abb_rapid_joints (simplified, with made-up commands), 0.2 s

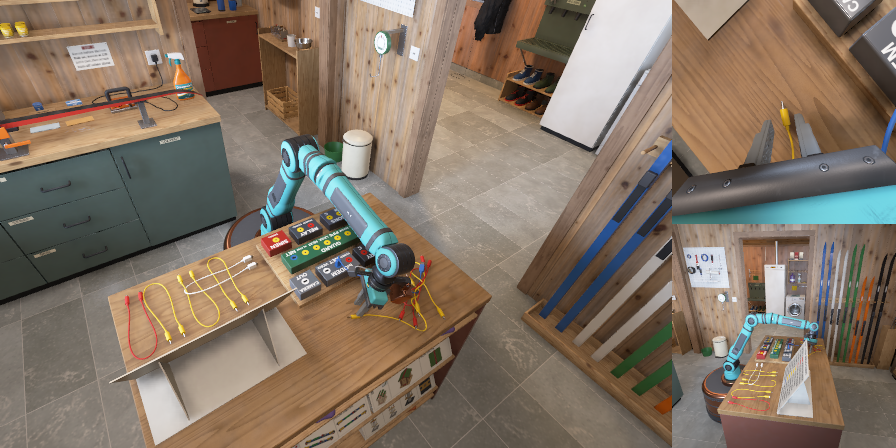R joints -19 24 74 -19 90 -64, 847 188 56, -4 -35 -94, -99 10 0, 30. Base. Camera 1442 -65 979, -71 20 -67, 23 97 4
MoveAbsJ [-18.5,24.2,74.1,-18.7,90.4,-64.4], v10, fine, tool0;
g_MoveTo 29.8;
Set_base [0.0,0.0,0.0];

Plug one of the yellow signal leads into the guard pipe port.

MoveAbsJ [-18.5,24.4,76.7,-18.8,87.7,-63.5], v150, fine, tool0;
Set_base [0.1,0.1,0.0];
